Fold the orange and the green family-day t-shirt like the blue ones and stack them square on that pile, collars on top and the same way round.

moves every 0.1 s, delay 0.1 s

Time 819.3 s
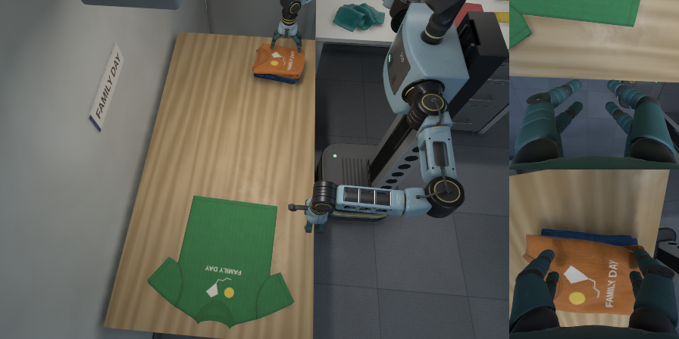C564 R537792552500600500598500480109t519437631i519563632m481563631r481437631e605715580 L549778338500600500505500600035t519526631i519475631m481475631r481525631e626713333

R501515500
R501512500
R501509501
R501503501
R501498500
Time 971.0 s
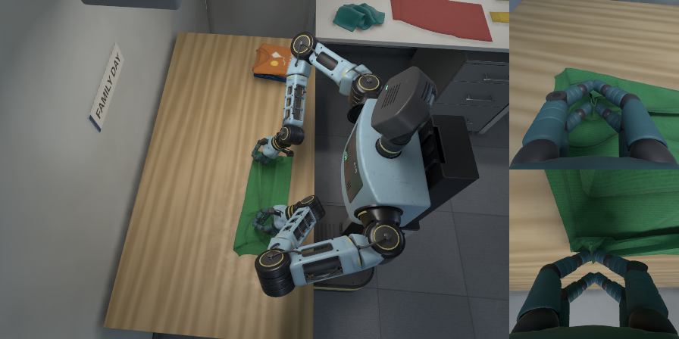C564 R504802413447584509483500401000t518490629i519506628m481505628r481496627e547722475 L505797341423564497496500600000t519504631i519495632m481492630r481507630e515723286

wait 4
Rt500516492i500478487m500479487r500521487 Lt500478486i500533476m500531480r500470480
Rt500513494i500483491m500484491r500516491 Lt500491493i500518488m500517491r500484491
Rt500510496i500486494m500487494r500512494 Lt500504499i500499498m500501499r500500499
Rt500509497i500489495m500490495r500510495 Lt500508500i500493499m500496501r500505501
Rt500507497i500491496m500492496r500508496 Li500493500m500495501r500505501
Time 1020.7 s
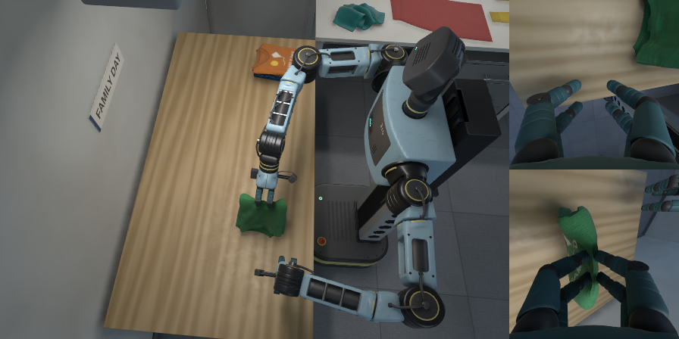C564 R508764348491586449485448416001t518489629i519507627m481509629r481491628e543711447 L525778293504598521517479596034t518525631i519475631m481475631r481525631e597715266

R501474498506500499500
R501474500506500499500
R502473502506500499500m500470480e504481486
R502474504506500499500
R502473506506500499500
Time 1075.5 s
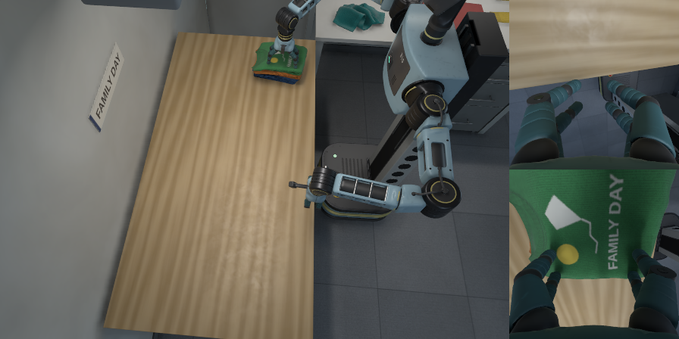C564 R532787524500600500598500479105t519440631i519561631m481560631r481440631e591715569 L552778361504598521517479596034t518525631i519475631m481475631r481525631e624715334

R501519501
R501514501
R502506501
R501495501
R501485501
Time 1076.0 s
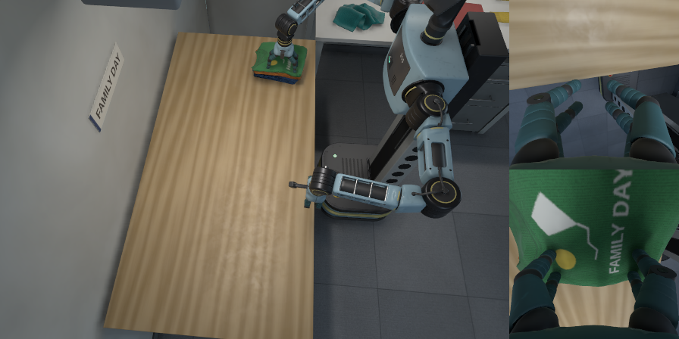C564 R532794524500600500598500479104t519440631i519561631m481560631r481440631e590717569 L552778361504598521517479596034t518525631i519475631m481475631r481525631e624715334

R501476500
R501470500t500498500i500501500m500502500r500499500e501487502
R501465501e502485502
R502462503t500498500i500502500m500503500r500498500e504484503 Le498499500
R504461507r500498500
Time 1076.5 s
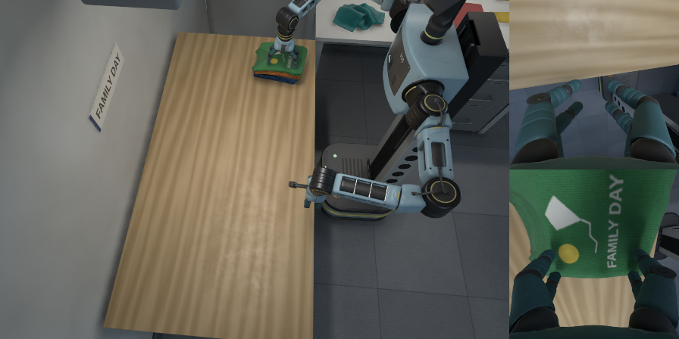C564 R532785524500600500598500479107t519439631i519562631m481561631r481439631e591714570 L552777361504598521517479596034t518525631i519475631m481475631r481525631e624714334

R505460511t500498500i500502500m500502500r500497500
R507461515
R508462519t500497500i500502500m500502500r500498500
R510465521
R511468522i500502500m500502500r500498500
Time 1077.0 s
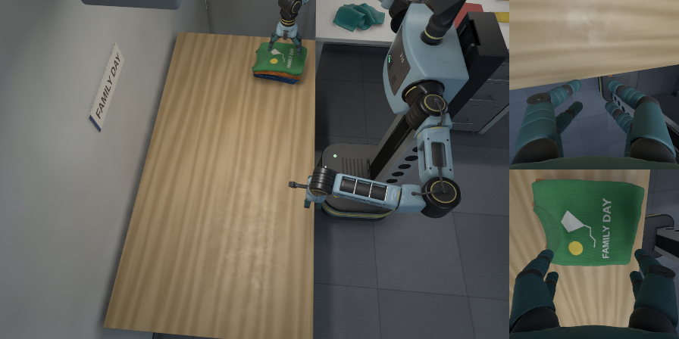C564 R533770528500600500598500479112t519436631i519564631m481564631r481436631e596709573 L552778361504598521517479596034t518525631i519475631m481475631r481525631e624715334

R510472522
R509477520
R506485514
R504492508
hold
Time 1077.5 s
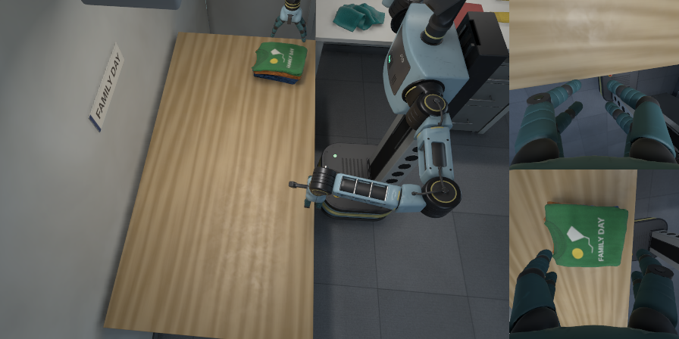C564 R537759536500600500598500479112t519434631i519566631m481566631r481434631e602706577 L552777361504598521517479596034t518525631i519475631m481475631r481525631e624714334

hold
hold
R503499495500502500500 Lt500503500i500498500m500498500r500502500
R504499490500503500500 L501498501t500505500i500495500m500495500r500505500
R506498484500505500500 L501497500
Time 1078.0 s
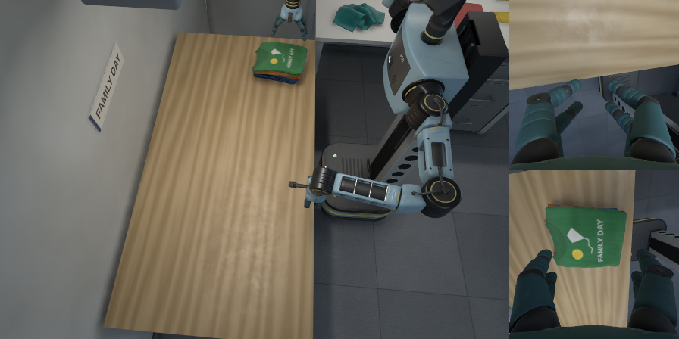C564 R537759536500600500598500479112t519434631i519566631m481566631r481434631e602706578 L552778361504598521517479596036t518526631i519474631m481474631r481526631e624714334

R506498480500507500500e494494495 L501496500t500505500i500495500m500495500r500505500
R507497477500508500500 L501496500t500505500i500495500m500495500r500505500
R508497475500509500500 L501496500t500505500i500495500m500495500r500505500
R509497473500509500500 L501496501t500506500i500493500m500493500r500507500
R510497472500510500500 L501496501
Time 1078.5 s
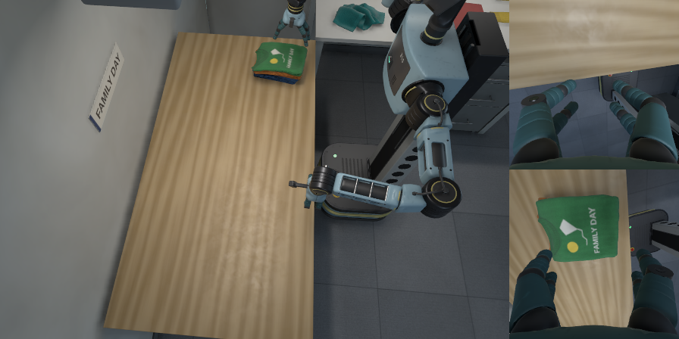C564 R539758528500600500595500469112t519434631i519566631m481566631r481434631e600704576 L552776361504598521517479596051t518534631i519467631m481467631r481533631e624715334

R510497471500510500500 L501496501t500507500i500492500m500492500r500508500
R510496469499510500500 L501496501i500495500
R511496468499511500500 L501496500t500508500i500492500m500492500r500508500
R511496467499511500500 L501495500t500505500
R511497467500511500500 L501495500t500508500i500491500m500491500r500509500
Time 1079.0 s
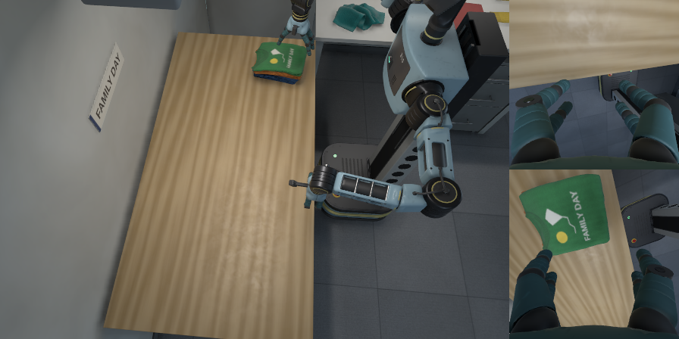C564 R543756516500600500590500456112t519434631i519566631m481566631r481434631e596703572 L551775361504598521517479596069t518543631i519458631m481458631r481542631e624715334

R511497467500511500500e485492484 L501495501i500494500m500494500r500506500
R511497467500511500500 L501495501t500508500i500491500m500491500r500509500
R511496468499511500500 L501495501
R510496469499511500500 L501495501t500508500i500491500m500491500r500509500
R510496470499511500500 L501495501
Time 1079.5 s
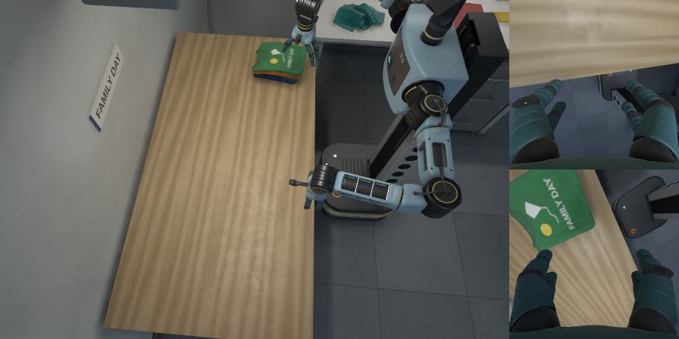C564 R547755502500600500582500443112t519434631i519566631m481566631r481434631e590701566 L551773361504598521517479596089t518553631i519447632m481447631r481553632e624715334

R509497472500510500500 L501496501t500507500i500492500m500492500r500508500
R509497473500510500500 L501496501t500506500i500493500m500494500r500506500
R509497475500509500500 L501496501t500506500i500494500m500494500r500506500
R508497477499508500500 L501496501t500506500i500495500m500494500r500506500
R507497480499507500500
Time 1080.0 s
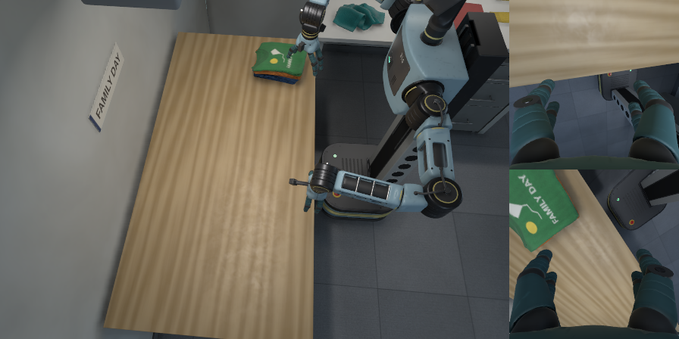C564 R550754491500600501573501432112t519434631i519566631m481566631r481434631e585699560 L551772361504598521517479596110t518563631i519437631m481437631r481563632e624714334

R507498483499506500500 L502497501
R505499488
hold
hold
L501499501
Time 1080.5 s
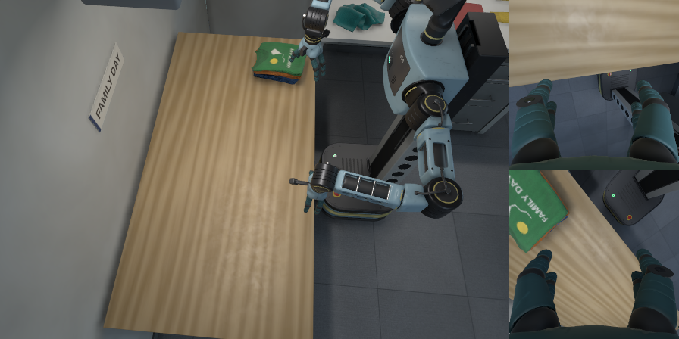C564 R552754485500600500569500427112t519434631i519566631m481566631r481434631e582698556 L552771361504598521517479596112t518567631i519434631m481433631r481567632e625714334

hold
hold
hold
hold
hold
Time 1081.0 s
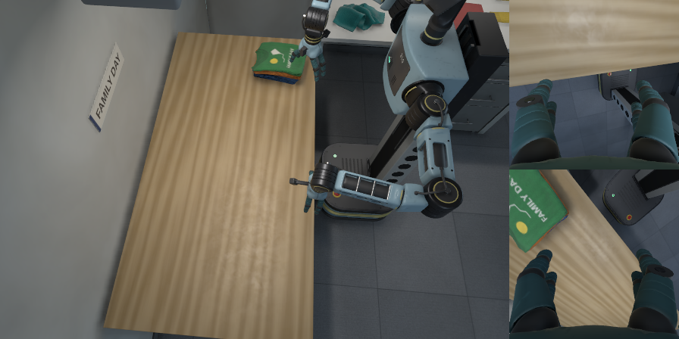C564 R552754485500600500569500427112t519434631i519566631m481566631r481434631e582698556 L552771361504598521517479596112t518567631i519434631m481433631r481567632e625714334

hold
hold
hold
hold
hold
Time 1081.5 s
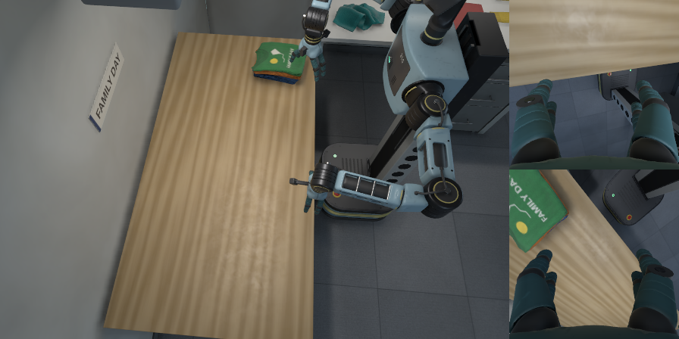C564 R552754485500600500569500427112t519434631i519566631m481566631r481434631e582698556 L552771361504598521517479596112t518567631i519434631m481433631r481567632e625714334

done
